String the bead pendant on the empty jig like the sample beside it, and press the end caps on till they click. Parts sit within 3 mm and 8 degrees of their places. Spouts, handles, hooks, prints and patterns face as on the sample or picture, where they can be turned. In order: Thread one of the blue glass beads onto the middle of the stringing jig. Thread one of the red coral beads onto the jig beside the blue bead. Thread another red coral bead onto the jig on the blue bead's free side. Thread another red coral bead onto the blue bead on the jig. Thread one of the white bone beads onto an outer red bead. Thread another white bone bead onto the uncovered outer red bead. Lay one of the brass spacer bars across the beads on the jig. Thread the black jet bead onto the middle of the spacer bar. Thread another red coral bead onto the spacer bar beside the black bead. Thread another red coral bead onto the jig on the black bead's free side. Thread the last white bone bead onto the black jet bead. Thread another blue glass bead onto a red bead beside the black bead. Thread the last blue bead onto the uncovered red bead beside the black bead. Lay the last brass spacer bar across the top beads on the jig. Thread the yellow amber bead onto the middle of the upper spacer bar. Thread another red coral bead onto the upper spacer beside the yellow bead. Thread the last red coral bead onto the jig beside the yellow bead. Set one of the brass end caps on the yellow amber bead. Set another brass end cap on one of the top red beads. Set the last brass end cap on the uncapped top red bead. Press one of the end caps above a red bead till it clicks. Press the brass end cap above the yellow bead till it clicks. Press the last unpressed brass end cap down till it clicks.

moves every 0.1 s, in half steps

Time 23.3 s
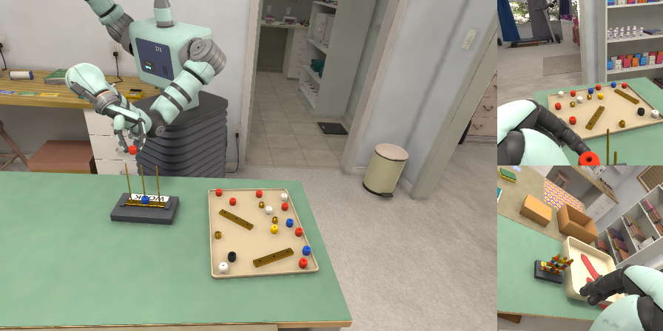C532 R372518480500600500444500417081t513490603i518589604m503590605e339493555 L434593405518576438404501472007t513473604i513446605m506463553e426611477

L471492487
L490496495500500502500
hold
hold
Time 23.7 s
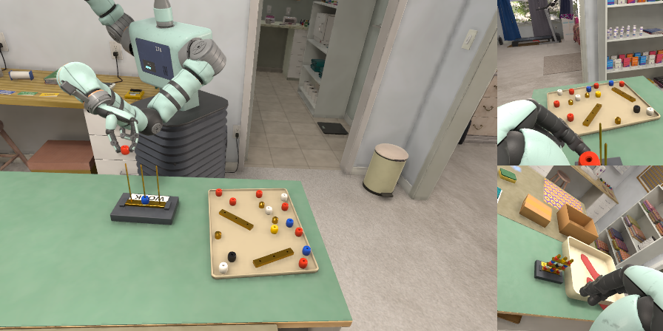C532 R372518480500600500444500417081t513490603i518589604m503590605e339493555 L432593404518576438404500472007t513473604i513446605m506463553e424608476

hold
L503498494
L506498484
L508498481
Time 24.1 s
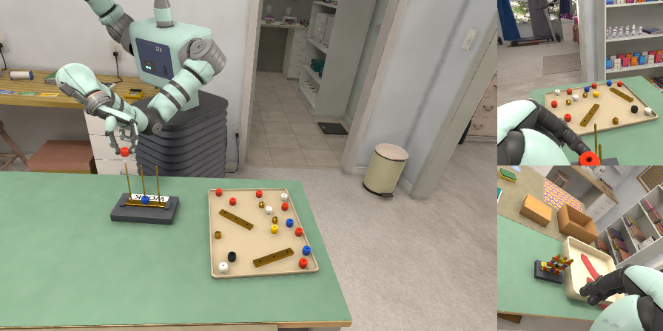C532 R372518480500600500444500417081t513490603i518589604m503590605e339493555 L432593401518576438404500472007t513473604i513446605m506463553e425607475

L508500481
L506502484
L503502490t502493499
L502504496e496498502
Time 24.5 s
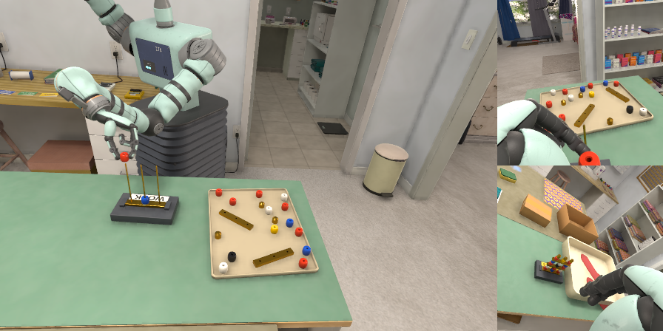C532 R372518480500600500444500417081t513490603i518589604m503590605e339493555 L433594398518577438404500472007t513473604i513446605m506463553e426606472

L502508500e493500507
L500510502e499504506
L500514504
L502526504
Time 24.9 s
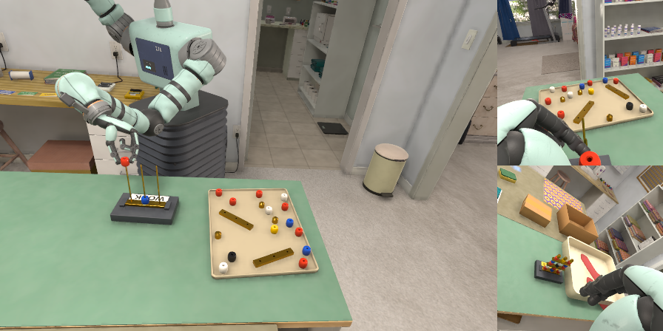C532 R372518480500600500444500417081t513490603i518589604m503590605e339493555 L433598398518576438404500472007t514473605i513445605m506463553e426608474

L502540502
L500556502
L500570502
L502574502
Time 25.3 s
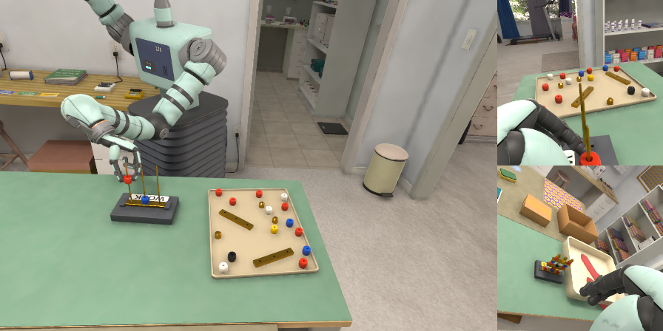C532 R372518480500600500444500417081t513490603i518589604m503590605e339493555 L433612398518576438404500472007t514473605i513445605m506463553e429613478

L502572502
L500558502
L500540502t501495499i500505499
L502522502t500498500i500502500
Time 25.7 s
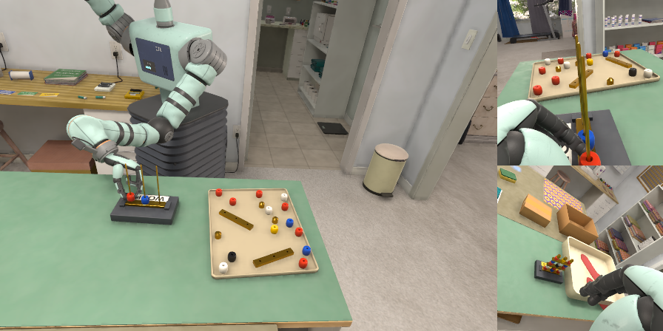C532 R372518480500600500444500417081t513490603i518589604m503590605e339493555 L433624398518576438404500472007t514473605i513445605m506463553e431618481

L500508502t500501500i500499500
L500500502t500501500i500499500
Lt500502500i500498500
Lt500502500i500498500
Lt500502500
Lt500504500m500501503
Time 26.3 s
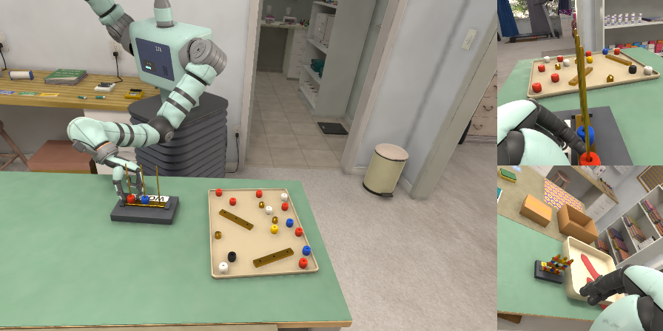C532 R372518480500600500444500417081t513490603i518589604m503590605e339493555 L433625398518576438404500472012t513476605i513442605m506463553e432618481

L502494504m500500505
L499486514m500500505
L496476524t500502499i500499500m500500505
L497468532500502500500t500503499i500498500m500500504
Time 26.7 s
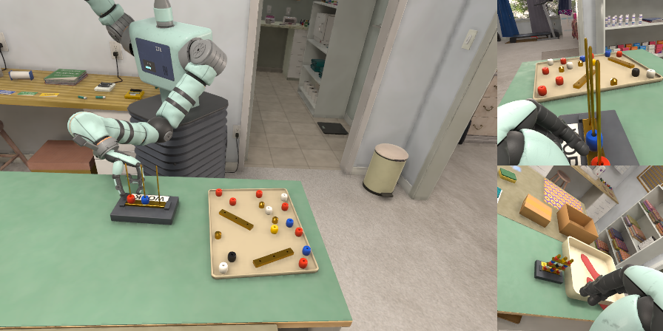C532 R372518480500600500444500417081t513490603i518589604m503590605e339493555 L432622401517576438404500473015t513480605i513441605m506463560e430618483

L504466539500504500500t500503500m500500502e504514517
L538470542500512500500m500500502e545534513
L572474540500522500500e579550512
L593484534500528500500e588550521
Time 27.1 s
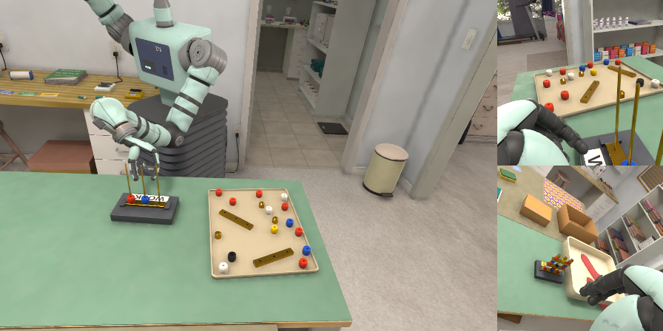C532 R372518480500600500444500417081t513490603i518589604m503590605e339493555 L442616409509576436401499485018t513482605i513440605m506463562e439625487

L600492528500532498500e590546527
L596494524500534498500
L589498519500536498500
L583498517500536500500e612520522
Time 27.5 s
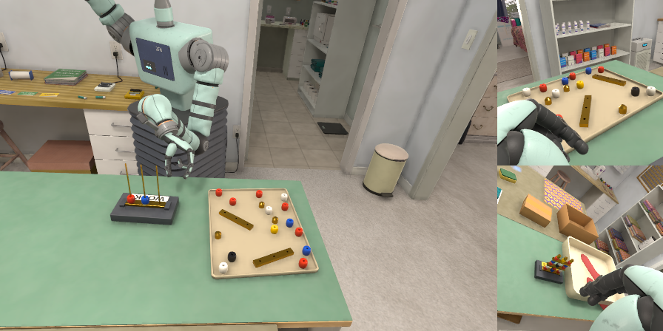C532 R372518480500600500444500417081t513490603i518589604m503590605e339493555 L462616414492576436401500512018t513482605i513440605m506463562e460634493

L579500514500536500500e618512524
L579502512500536500500e617504532
L583504513500536500500e622494543
L589506511500536500500e631480554
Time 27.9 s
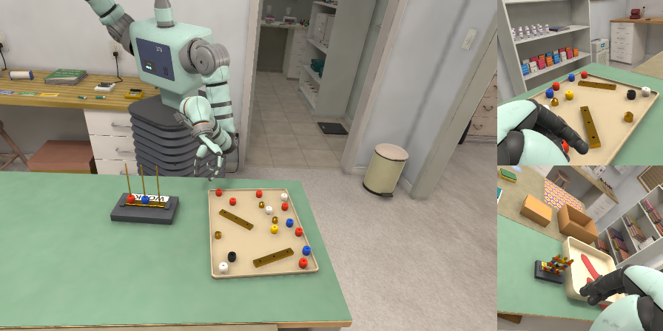C532 R372518480500600500444500417081t513490603i518589604m503590605e339493555 L480617416475577441408500539018t513482605i513440605m506463562e487635501

L595510510500536500500e636466564
L598516508500532500500e623456571
L592520505500526500500e598454568
L568520499498518500500
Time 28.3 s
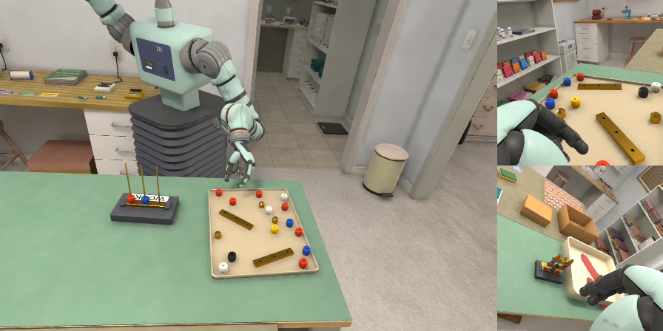C532 R373518480500600500444500417081t513490603i518589604m503590605e339493555 L500622417462577449419500559018t513482605i513440605m506463562e514626515

L541518496498512500500
L518510498
hold
L500498502
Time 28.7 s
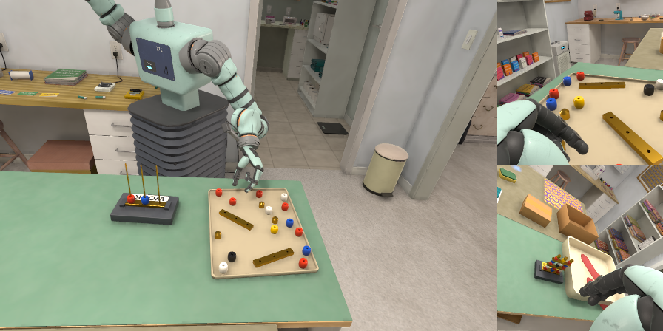C532 R372518479500600500444500417081t513490603i518589604m503590605e339493555 L504624417460577450422500562018t513482605i513440605m506463562e518624519

hold
L498498502
L494502495
L487508489
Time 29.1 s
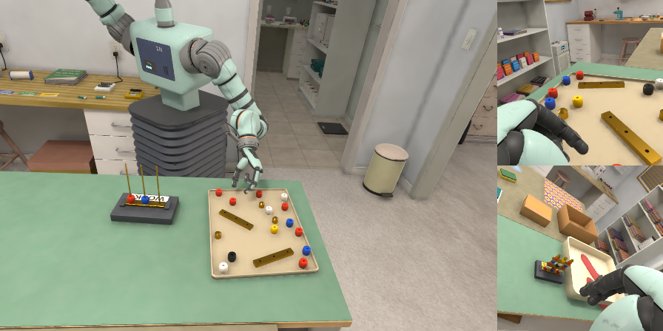C532 R372518480500600500444500417081t513490603i518589604m503590605e339493555 L503625416460577450421500562018t513482605i513440605m506463562e517624519

L482516482
L480520478
L484524482
L489522489t500496500i500502500
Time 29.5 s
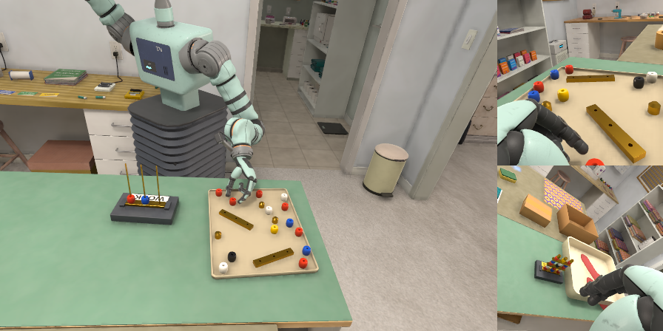C532 R372518479500600500444500417081t513490603i518589604m503590605e339493555 L499631411460577450421500562018t513482605i513440605m506463562e513626515

L494514497t500493500i500504500
Li500504500
L500498504t500494500i500505500
Lt500495500i500505500
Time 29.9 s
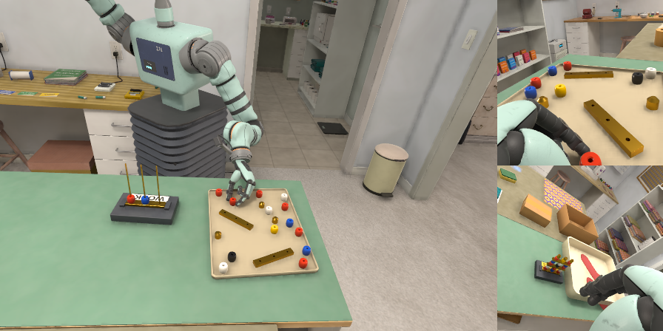C532 R372518480500600500444500417081t513490603i518589604m503590605e339493555 L499632411460577449421500562009t513475605i513445605m506463562e512627515

Lt500495500i500505500
Lt500498499i500501499
Lt500495498i500505498m500500499
L500496502t500492497i501507497m500500497
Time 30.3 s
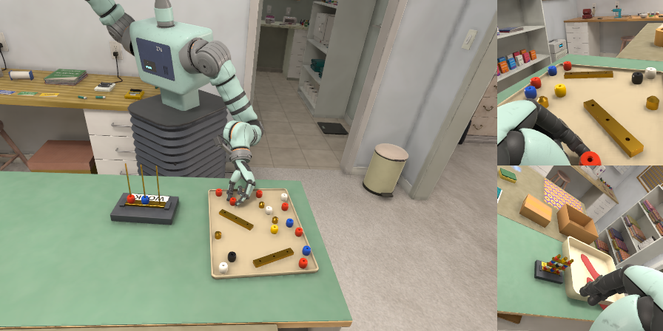C532 R372518480500600500444500417081t513490603i518589604m503590605e339493555 L499632411460577449421500562007t513474604i513446605m506463562e512627515

L500492502i501507498
L500476502m500500497
L498460502m500500497
L486440501
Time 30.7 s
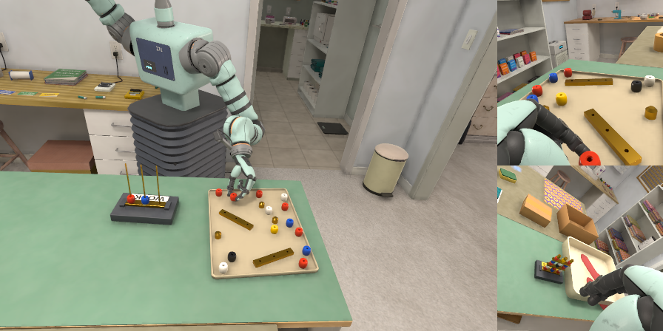C532 R372518480500600500444500417081t513490603i518589604m503590605e339493555 L498627410460577449421500562006t513473604i513446605m506463558e513626514

L470422501m500500497e501492452
L450420499500498500500e490494437
L434424495
L426428492500498500500m500500498
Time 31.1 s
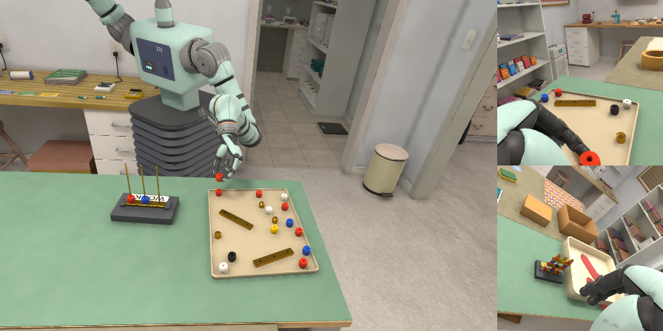C532 R372518480500600500444500417081t513490603i518589604m503590605e339493555 L487610409461577449421500561006t513473604i513446605m506463555e510625500

L422434492500496500500
L416440491
L415444489500498500500
L415450485500498500500
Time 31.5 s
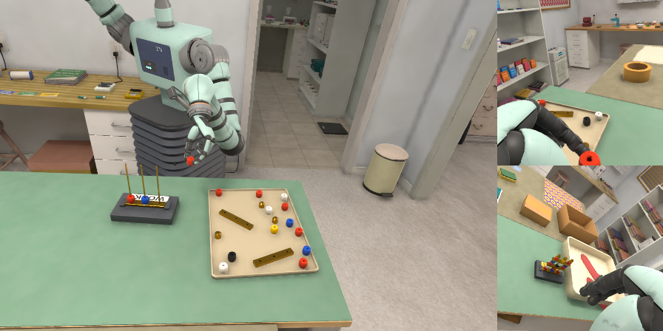C532 R372518480500600500444500417081t513490603i518589604m503590605e339493555 L468598406462577448419500559006t513473604i513446605m506463554e494625481

L417458483500498500500
L435470485e440484458
L459484490
L482492496
